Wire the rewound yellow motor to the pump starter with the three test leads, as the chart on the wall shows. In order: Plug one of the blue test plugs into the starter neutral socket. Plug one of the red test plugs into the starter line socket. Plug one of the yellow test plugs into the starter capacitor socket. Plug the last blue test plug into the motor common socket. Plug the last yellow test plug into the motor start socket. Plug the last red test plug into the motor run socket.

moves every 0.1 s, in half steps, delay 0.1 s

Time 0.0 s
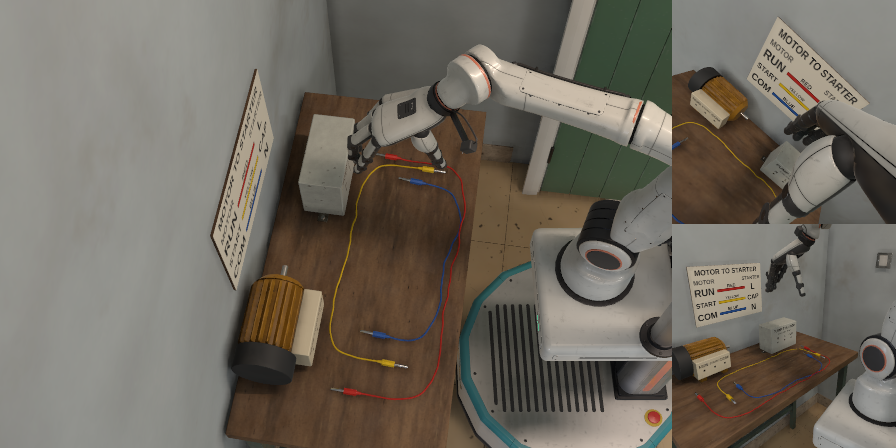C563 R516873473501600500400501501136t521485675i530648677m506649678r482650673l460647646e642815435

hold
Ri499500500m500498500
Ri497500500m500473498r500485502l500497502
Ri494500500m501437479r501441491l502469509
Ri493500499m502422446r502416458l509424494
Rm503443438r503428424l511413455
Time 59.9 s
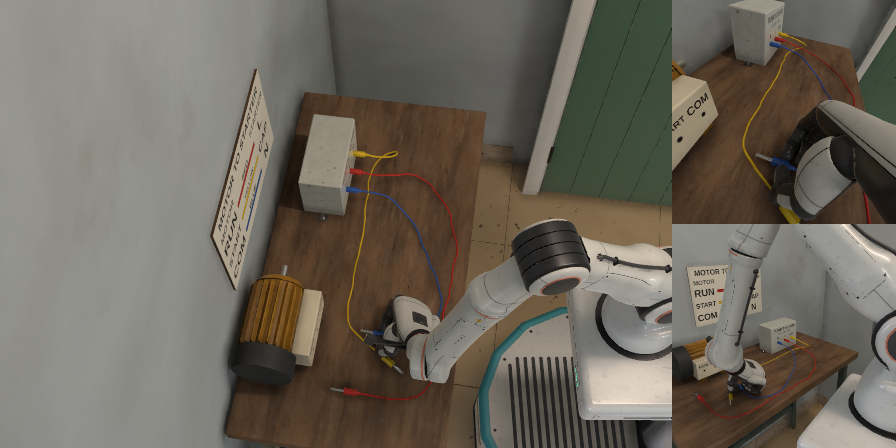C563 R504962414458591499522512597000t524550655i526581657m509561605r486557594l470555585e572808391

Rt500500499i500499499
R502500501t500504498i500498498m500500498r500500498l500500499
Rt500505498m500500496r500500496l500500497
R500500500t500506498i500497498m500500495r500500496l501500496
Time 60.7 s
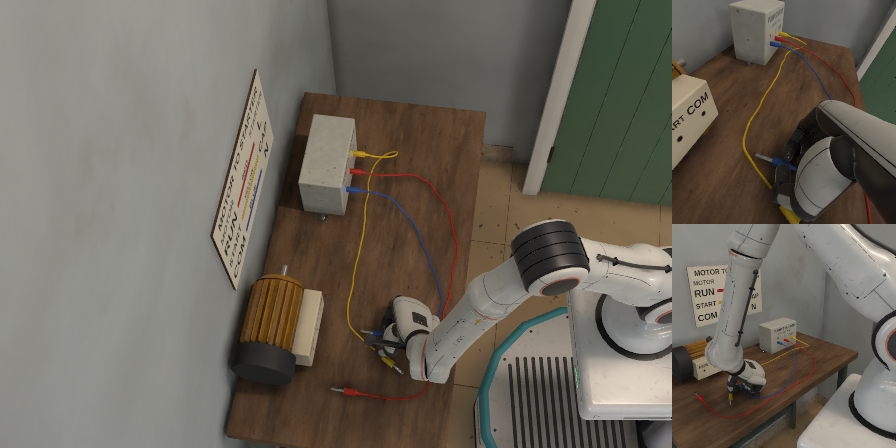C563 R504962414458591499522512597000t524551654i526579656m509562598r486557588l470556579e571808391

Rm500500496r500501496l500501497
hold
Rm500501497r499501497l500501498
hold
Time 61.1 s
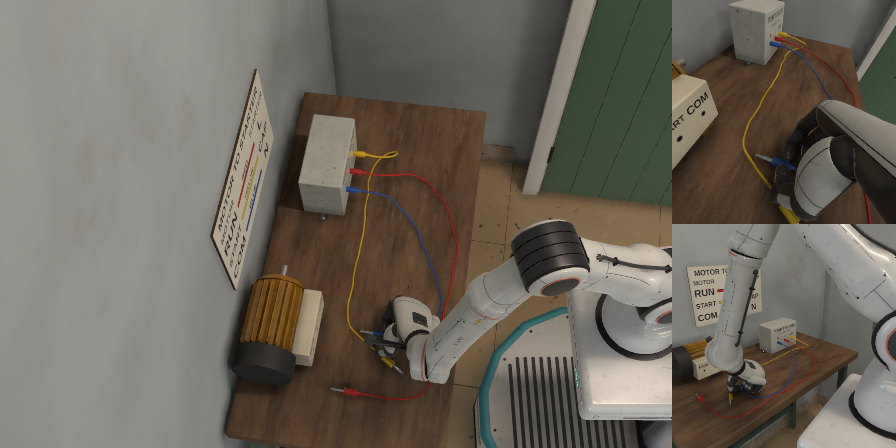C563 R504962414458591499522512597000t525551654i527579656m509562593r486558583l470558575e571808391

hold
Rm500501499r500502499l500501499
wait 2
R502482501i500497499
R498460503500500503500m500500501r500500501l501499501
R483448510509498519500t500505498i500496498m500499502
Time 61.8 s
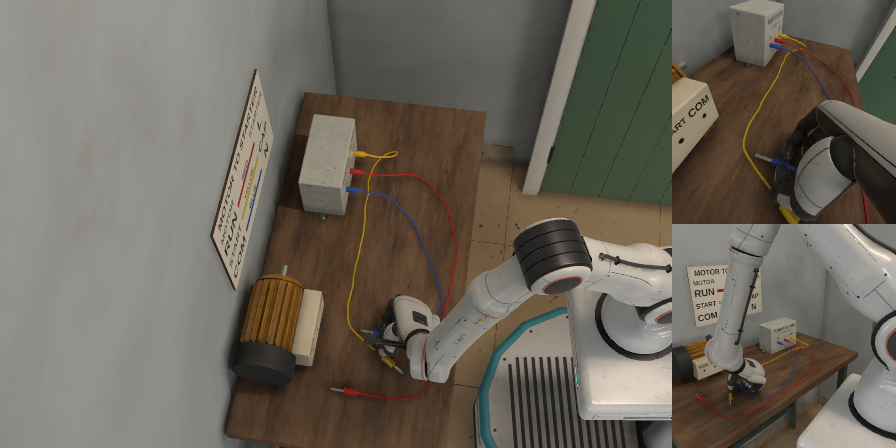C563 R504959414458591499522512597000t525551654i526580656m509563592r486560582l469559574e572807391

R466448517517498534500
R452456520522496542500r500500501l501500501
R447466519521496539500
R459478513515498530500
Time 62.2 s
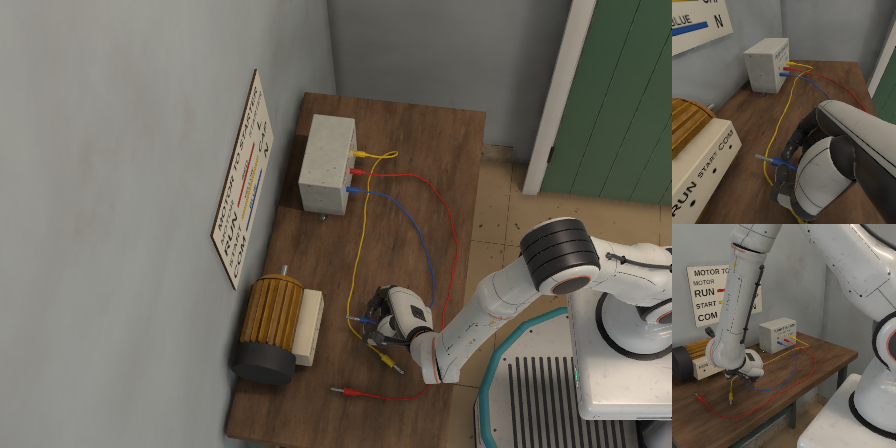C563 R495949419438578508518504598000t524551654i526580656m509562593r486560583l470558575e575806390

R478488507509498519500
R493494503
hold
hold
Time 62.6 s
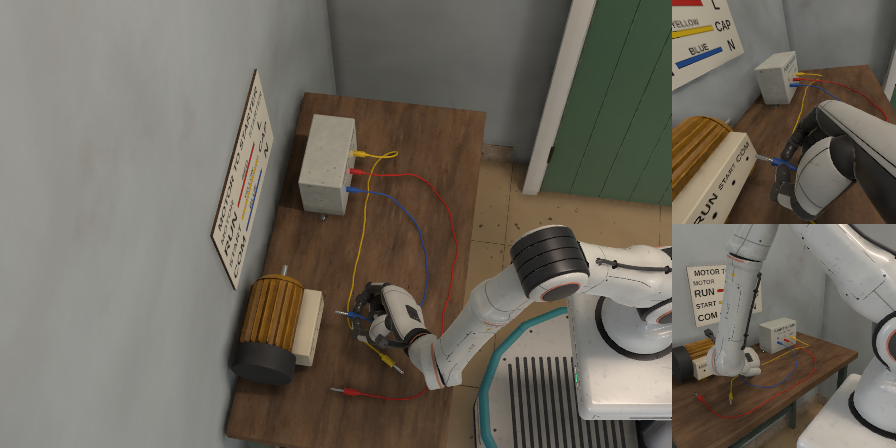C563 R490946420430570511517501599000t524551654i526580656m509562593r486560583l470558575e571809389

hold
R498502506498504486500
R493506510495506469500
R487506511494504464500
R486506510494504464500
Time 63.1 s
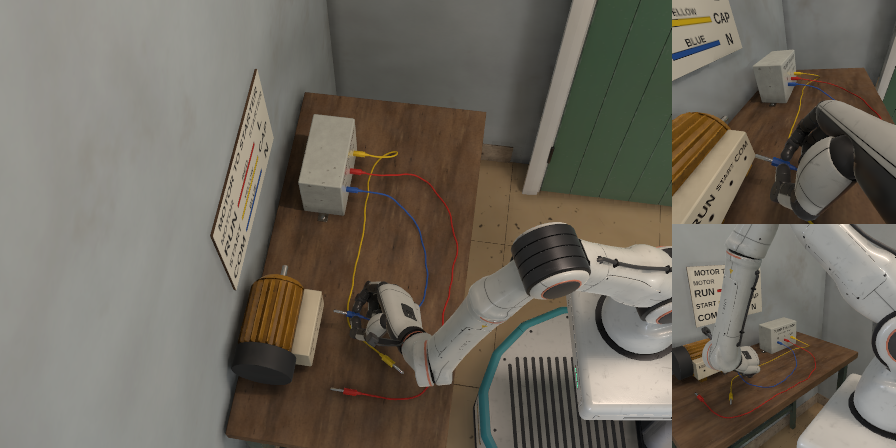C563 R489947421438577512519500598000t524551654i526580656m509562593r486560583l470558576e572808390

R481506509493504468500
R475504507494502474500
R478502507
R485500504498500496500
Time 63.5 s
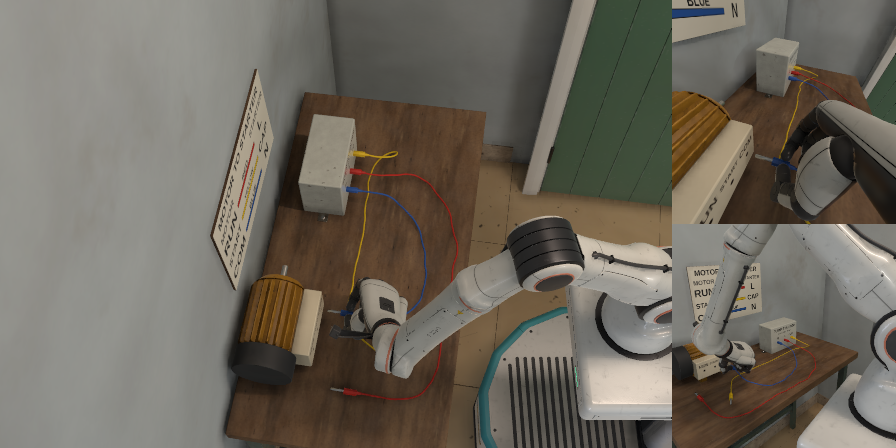C563 R486949423458590509522500598000t524552654i526580656m509562593r486560583l470558576e570810393

R490498503
R490496503
R493498503
R495498504
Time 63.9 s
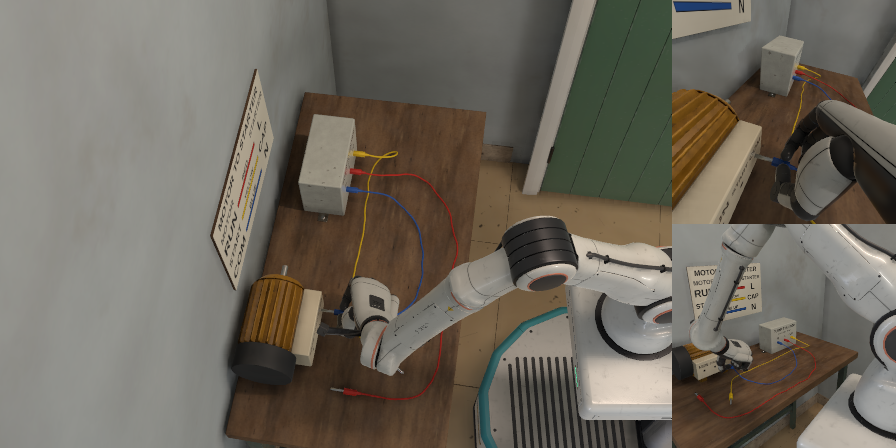C563 R483950423460591509522500598000t524552654i526580656m509562593r486560583l470558575e568811394

R498498503
hold
Ri501494498
Rt501506498i501494497m500501499r500500499l500500499
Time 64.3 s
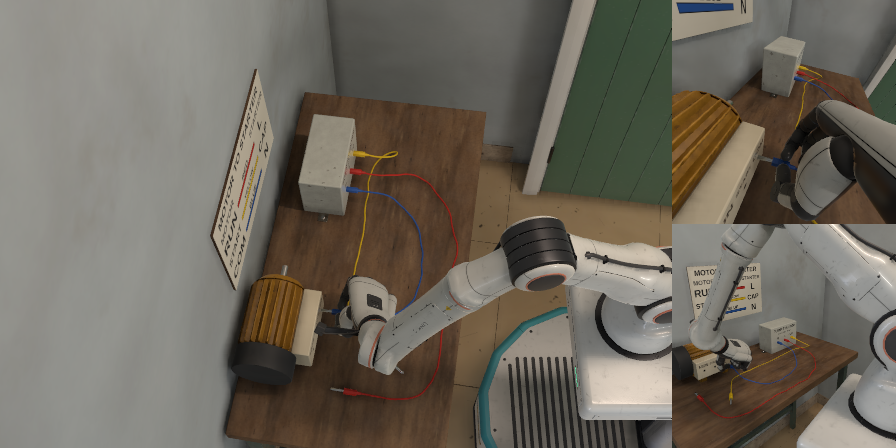C563 R482950424460591509521500598000t524552654i526580656m509562593r486560583l470558575e568811394

R500498500m500501498r499501498l500500498
R497498500t501507497i501493496r499501497
R494498501t501508497i501492496
R493498503i502491496m500500499l500501499
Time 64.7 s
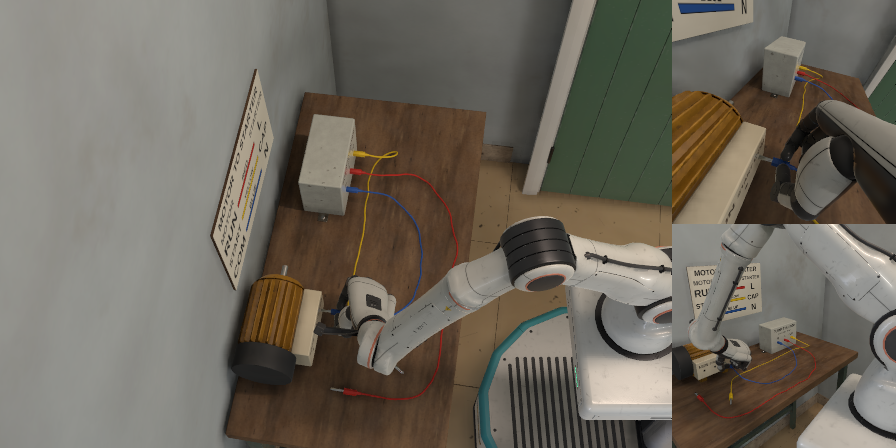C563 R481950424460591509521500598000t524552654i526579656m509563591r485560581l469558574e568812394

R493498503t502509496
R493498503m500501498r500501499
R490498503t502510496i502490495
R490498503t502511495i502489494m500500499
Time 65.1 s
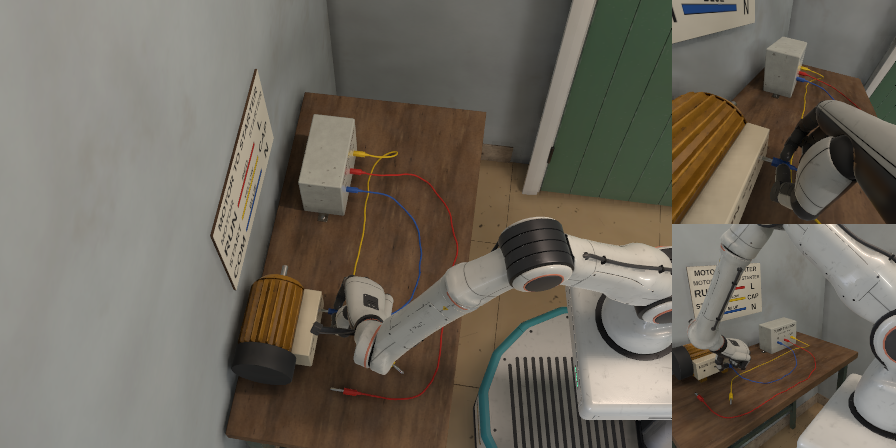C563 R479950424460591509522500598000t524552654i527579657m509564590r485561580l469559573e567812394

R490498503t502512495i502488494m500499501
R490496503m500499502r500499501l501499501
R489496502t503513494i502487493m500499503
R486498502t503514494r500499502l501499502
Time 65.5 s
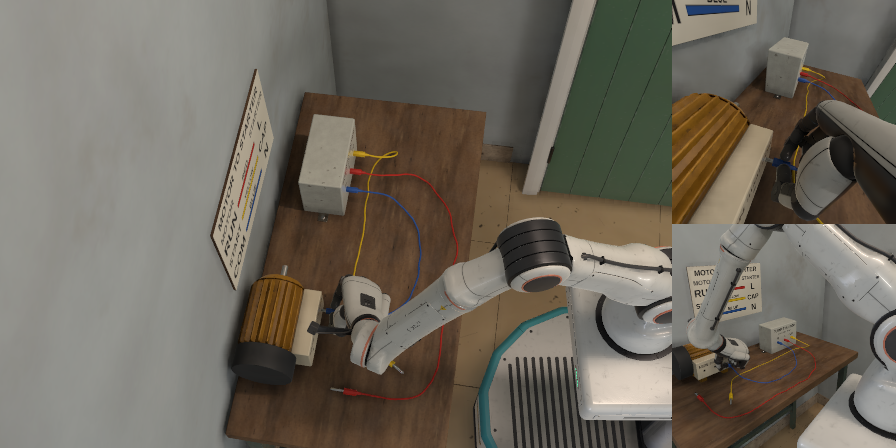C563 R478949424460591509522500598000t523552654i527579657m509563591r486560581l469559573e566813394

R486498502i502486492
R483496503t504515493
R483496503
R482496502t505516493i502484491
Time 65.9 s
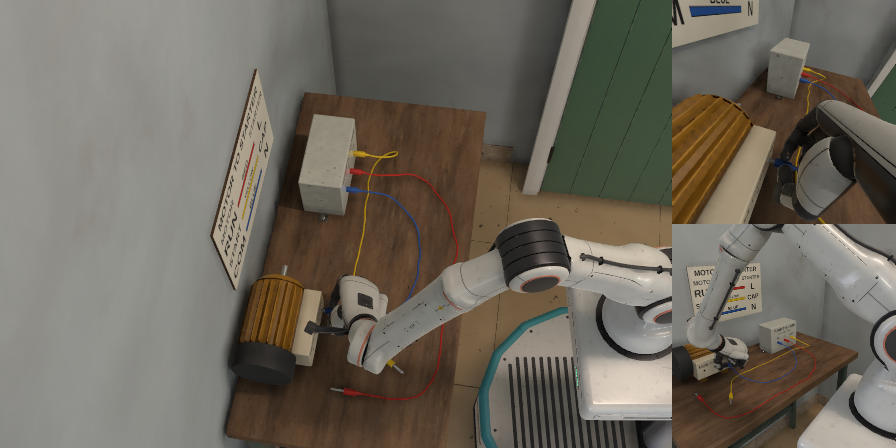C563 R476949425460591509522500598000t521552654i527579657m509563592r486560583l469558575e566814394

R484496501
R486496502
R485498504t506517492i504483490m500501499r500501499l501500499
R485496504
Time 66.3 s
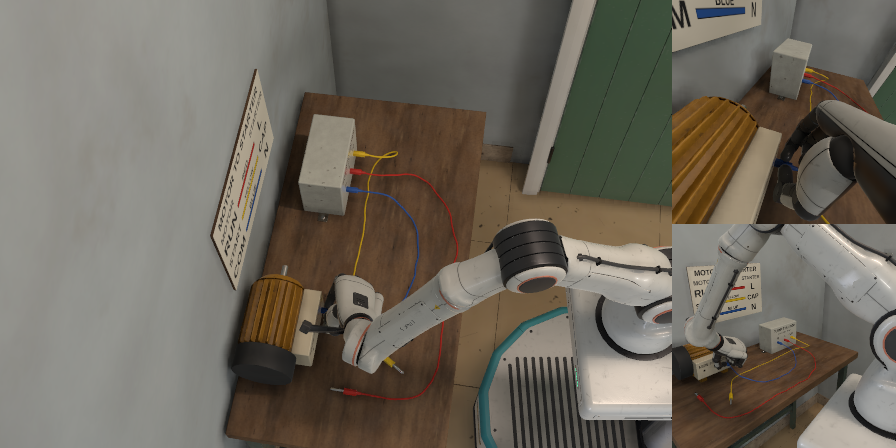C563 R474949425460591509522500598000t520552654i526579657m509563592r486560583l469558575e565815394

R483496503t506518491i504482489m500501498r500501498l500501499
hold
Rt507519491i504481488l500501499
hold
Rt507520490i504480487m500500499r500500498
R489496502
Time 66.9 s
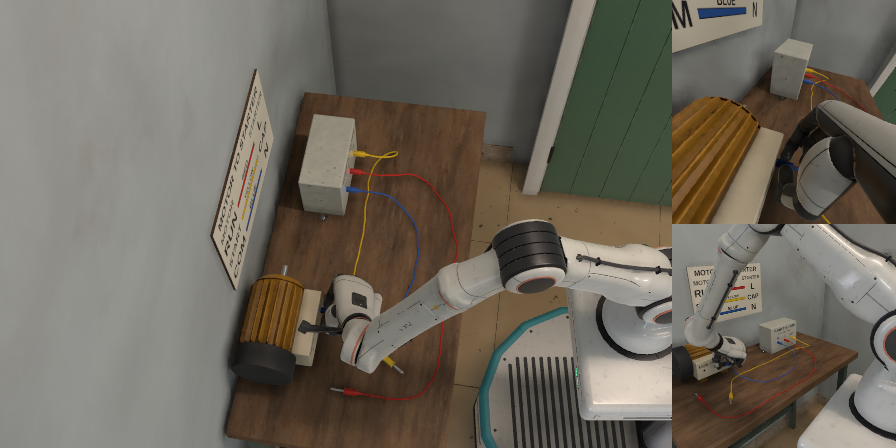C563 R474949425460591509522500598000t520552654i526579657m509564590r486561581l469559573e564815394

R499496502
R508496499
R510496500
hold
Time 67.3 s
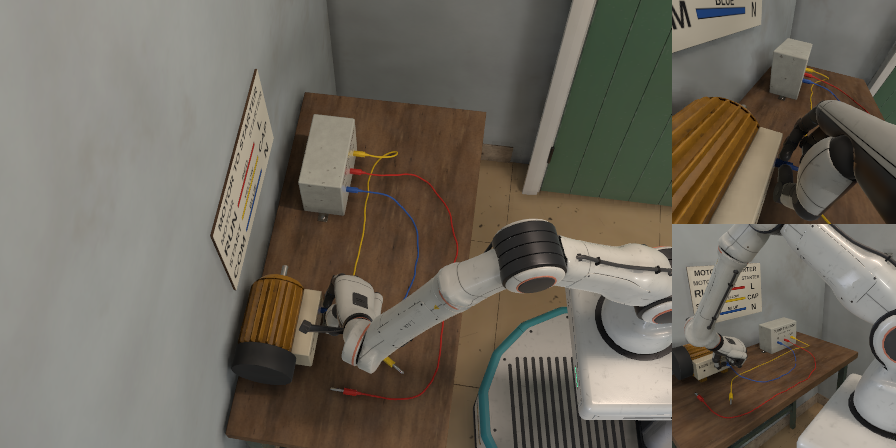C563 R474949425460591509522500598000t521553654i528579657m509564590r486561580l469559573e565815394

R507496500
hold
Rt504515493i501484491
R503494500t501505498i500494497
R501494498t500499500i501501500
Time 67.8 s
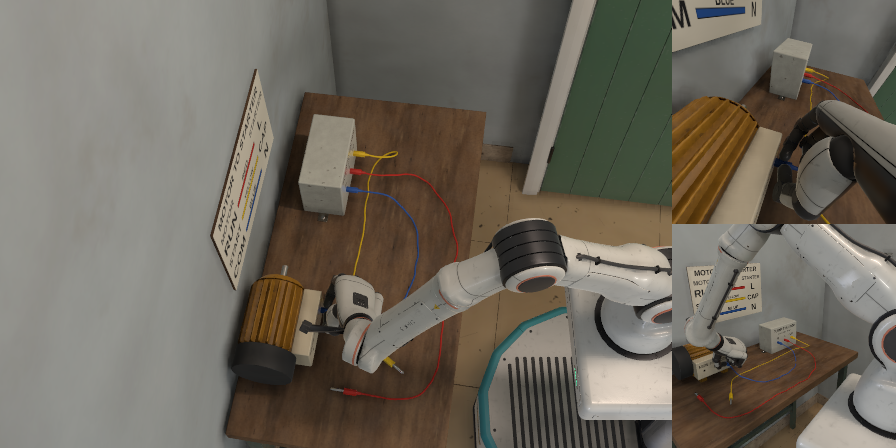C563 R474949425460591509522500598000t521552654i527579657m509564590r486561580l469559573e565814394

R500496500t500499500i501502500
R500496500t500498500i501502500
R500496500t500497500i500503500
Rt501494500i500507500m500499502r500499502l500499502
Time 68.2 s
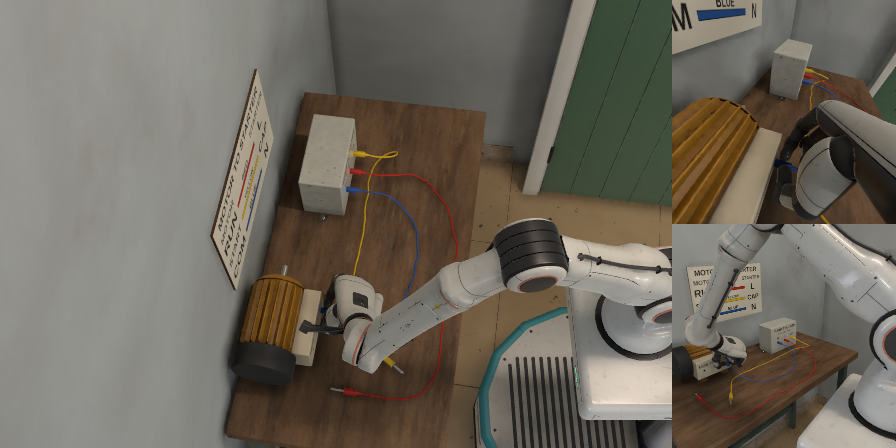C563 R474949425460591509522500598000t521551655i527581658m509564589r486561580l469559573e565814394

Rt502492500i499509499m500499508r500496504l500500504
Rt502495500i498507499m500499508r500497509l501497507
Rt502498500i498503499m500500509r500500506l501499504
Rm500500508r500500505l501498506
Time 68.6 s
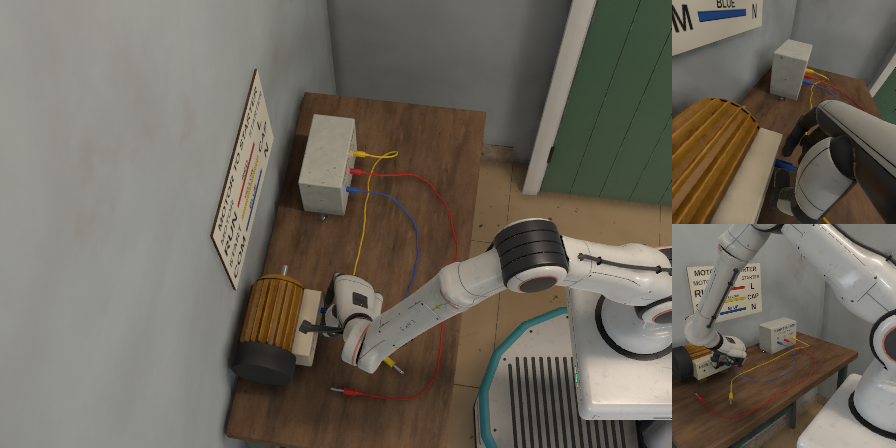C563 R474948424460591509521500598011t523544655i526589657m509562596r486557584l469558577e565814394

R504494501t501499500i499501500m500499507r500500503l501498504
R506480499500498500500r500500503l501498504
R506464499503494502500r500500503l500500502
R509458501511480508500t500499500r500500503l500500502
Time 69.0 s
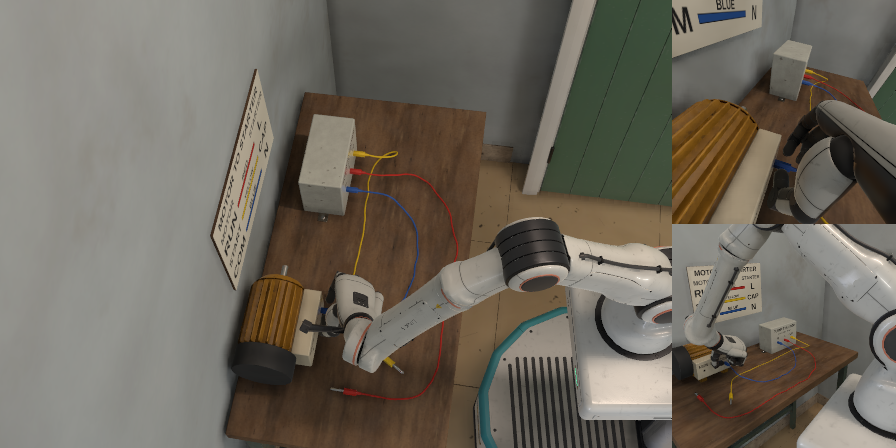C563 R475947424460591508521500598012t524543655i525591657m509562605r486557590l470555583e566813394

R512464501520464514500
R512466496526456516500r500500502
R513468492528454515500
R518470488528454515500
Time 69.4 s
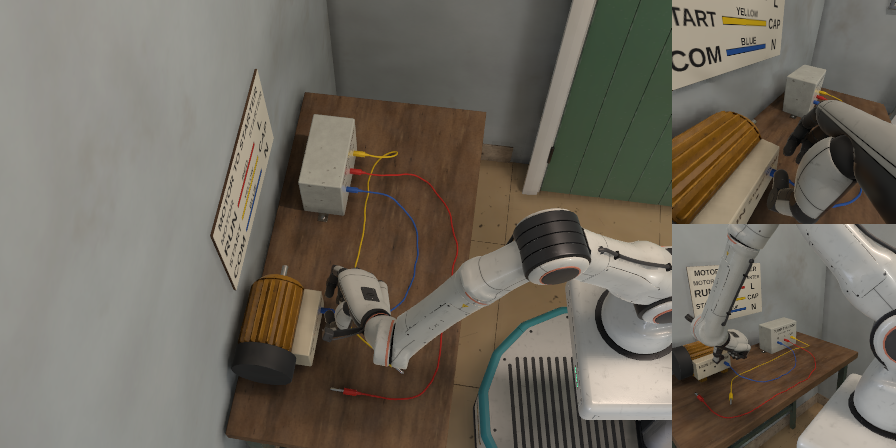C563 R476938424451586510498488599013t524542654i525591657m509561605r486557593l469555585e573806394

R525476486528454515500
R528482481530454514500
R531488478531454512500
R533492477533454509500
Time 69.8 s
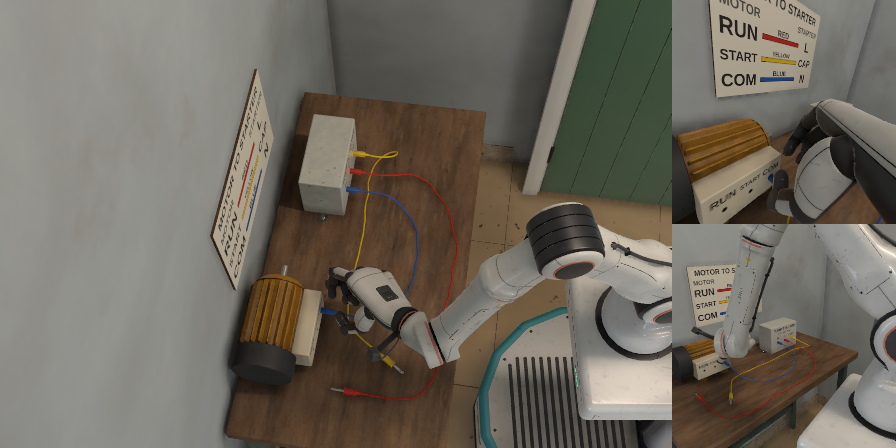C563 R480933421440579509467465588013t524542655i525591657m509561605r486557594l469555585e577803395

R532496479530454506500
R532498476529454504500
R532500476529454501500
R532500479528454498500
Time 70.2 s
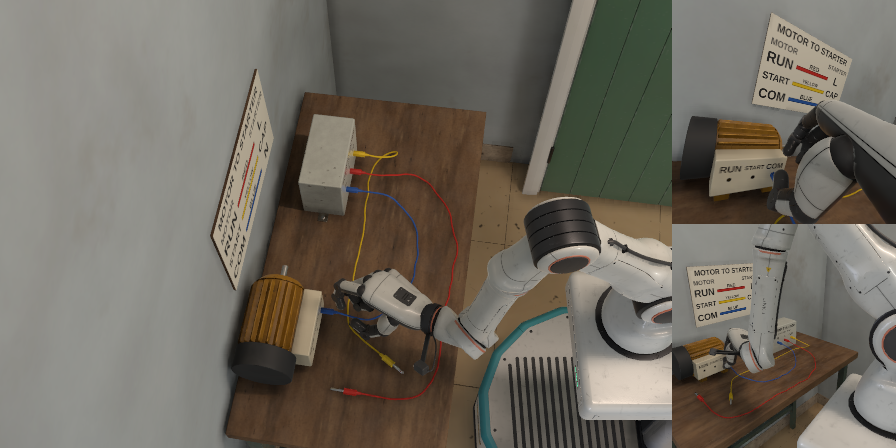C563 R487932415435575506442445560013t524542655i525591657m509561605r486557594l469555585e576803398

R531502480528454495500
R529502479527452492500
R528504481527452490500
R527510482525452489500
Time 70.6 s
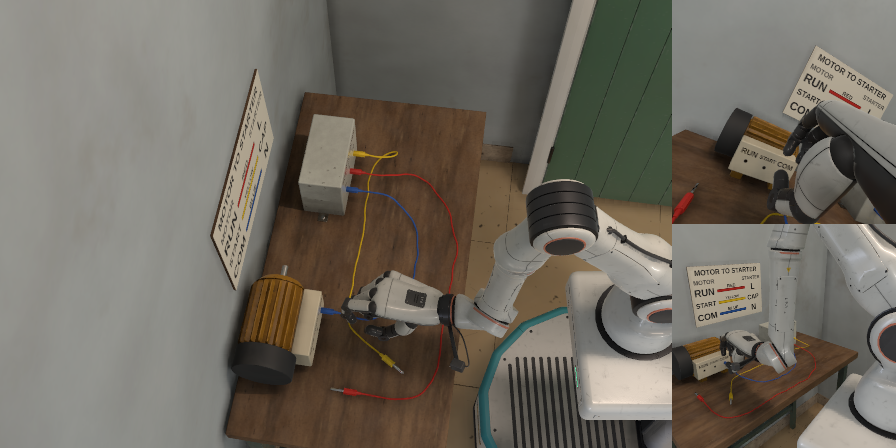C563 R493932410437577500425438523013t524542655i525591657m509561605r486557594l469555585e577802406

R524512483522450486500
R522518486522450483500
R517522490519452484500
R509526494517452483500
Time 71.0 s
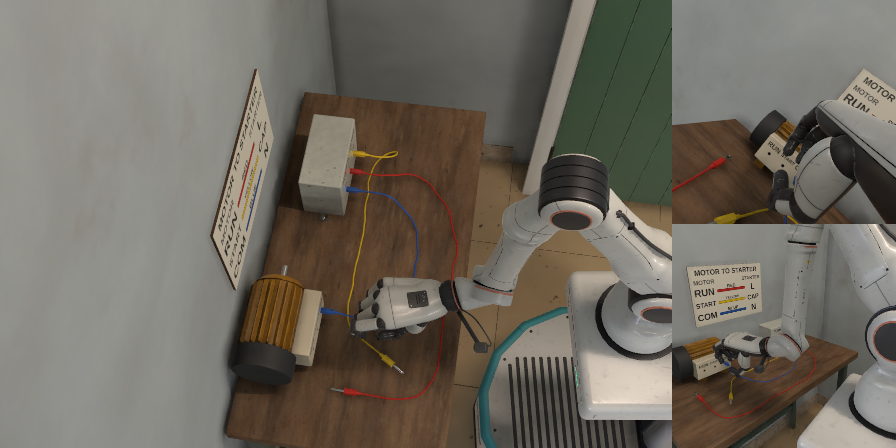C563 R499936405446584494418446483013t524542655i525591657m509561605r486557594l469555585e582799415

R505530496517450483500
R503530500516452482500
R502530501513452482500
R499528502511452481500
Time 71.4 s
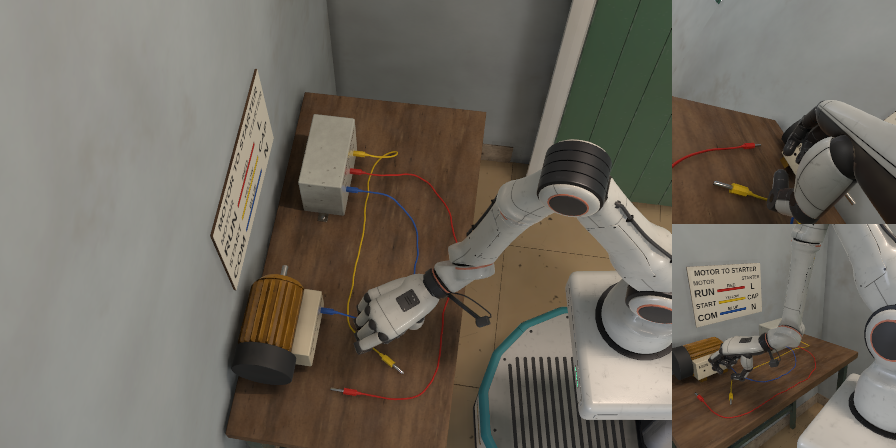C563 R501943403460591489425461447013t524542655i525591657m509561605r486557594l469555585e582800421

R500528503510456483500
R500516503505472489500
hold
hold
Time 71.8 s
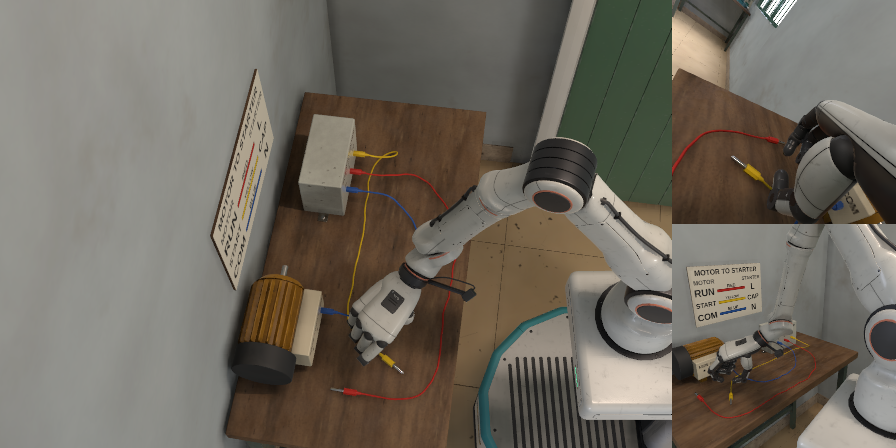C563 R501949403475596486440473424013t524542655i525591657m509561605r486557594l469555585e578804424

R502498501
R502500501500502497500
R505508496495502479500
R509516494493502461500
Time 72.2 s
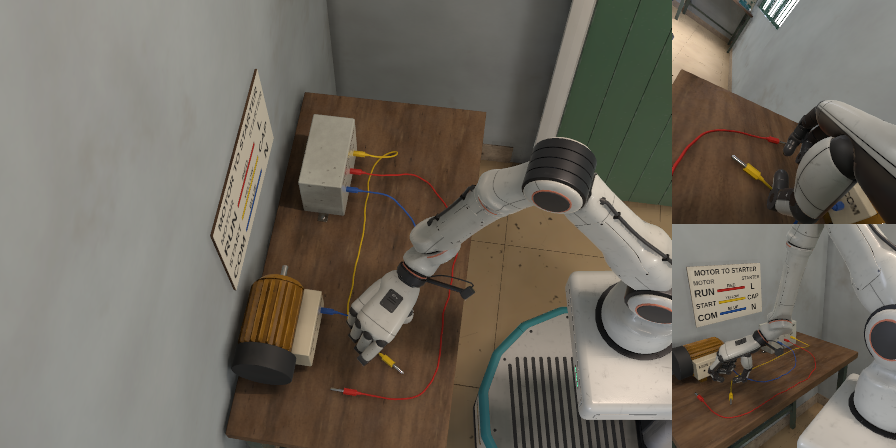C563 R501949403476596485440473425013t524542655i525591657m509561605r486557594l469555585e578804424

R509520494494502454500
R509522494492502453500
R509532494492504455500
R508540496493504461500
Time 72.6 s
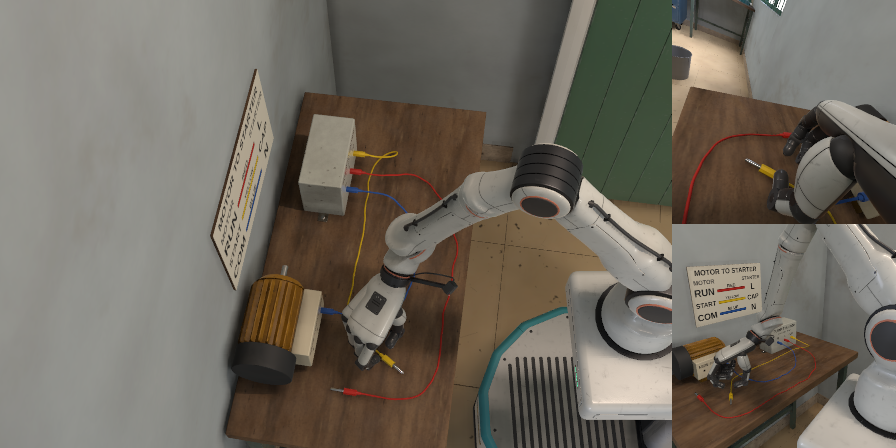C563 R505954402507598479433489427013t524542655i525591657m509561605r486557594l469555585e572809424

R507538497496502478500
R503530500
R503516500
hold
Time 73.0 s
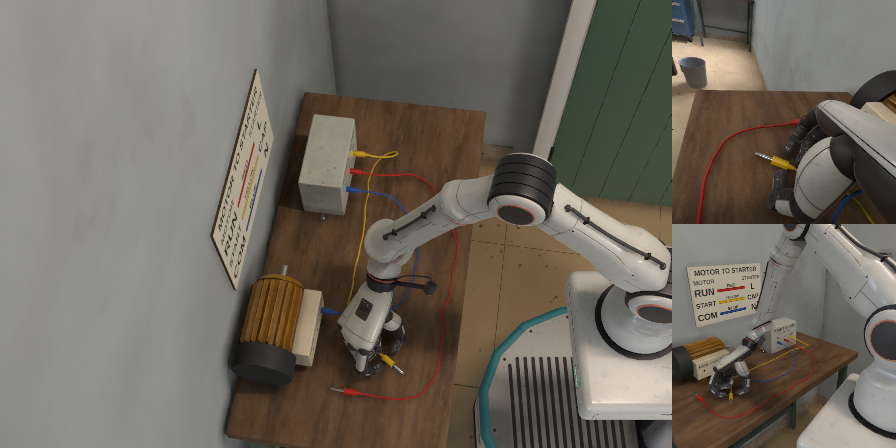C563 R507962401525594476431500428013t524542655i525591657m509561605r486557594l469555585e565818426

hold
Rt500505500i500495500
R503502500
hold
